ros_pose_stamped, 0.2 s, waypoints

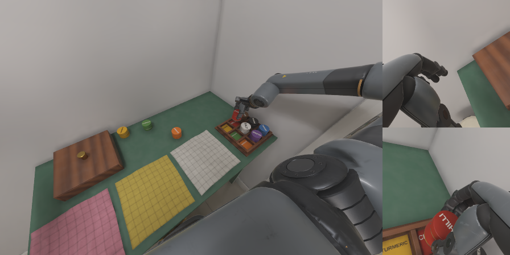R 480 -496 898, 7 10 -99, 81 -58 0, 45, tips 17 17 124, 26 78 125, 6 78 124, -14 42 57. L 419 438 1059, 0 -1 -100, -96 -26 0, 96, tips 17 13 122, 29 -106 123, 6 -107 125, -18 -107 121. Base. Head -26 49. Camera 120 -34 1378, 59 -29 -75, -44 -90 0
right_pose: {position: {x: 0.4799, y: -0.4962, z: 0.8978}, orientation: {x: -0.888, y: -0.456, z: -0.056, w: 0.030}}
right_gripper: {position: 0.0448}
right_thumb: {thumb_x: 0.0167, thumb_y: 0.0169, thumb_z: 0.1235}
right_index: {index_x: 0.0264, index_y: 0.0780, index_z: 0.1247}
right_middle: {middle_x: 0.0056, middle_y: 0.0784, middle_z: 0.1245}
right_ring: {ring_x: -0.0135, ring_y: 0.0423, ring_z: 0.0566}
left_pose: {position: {x: 0.4194, y: 0.4376, z: 1.0593}, orientation: {x: 0.795, y: -0.607, z: 0.001, w: 0.003}}
left_gripper: {position: 0.0960}
left_thumb: {thumb_x: 0.0168, thumb_y: 0.0126, thumb_z: 0.1220}
left_index: {index_x: 0.0291, index_y: -0.1060, index_z: 0.1235}
left_middle: {middle_x: 0.0056, middle_y: -0.1069, middle_z: 0.1246}
left_ring: {ring_x: -0.0180, ring_y: -0.1070, ring_z: 0.1210}
base: {forward: 0.0000, left: 0.0000, turn_left: 0.000}
head: {pan: -0.451, tilt: 0.851}

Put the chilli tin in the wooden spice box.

right_pose: {position: {x: 0.4795, y: -0.4996, z: 0.8789}, orientation: {x: -0.887, y: -0.457, z: -0.055, w: 0.030}}
right_gripper: {position: 0.0300}
right_thumb: {thumb_x: 0.0183, thumb_y: 0.0361, thumb_z: 0.1200}
right_index: {index_x: 0.0255, index_y: 0.0685, index_z: 0.1235}
right_middle: {middle_x: 0.0056, middle_y: 0.0678, middle_z: 0.1221}
right_ring: {ring_x: -0.0133, ring_y: 0.0420, ring_z: 0.0568}
left_pose: {position: {x: 0.4197, y: 0.4377, z: 1.0591}, orientation: {x: 0.795, y: -0.607, z: 0.001, w: 0.003}}
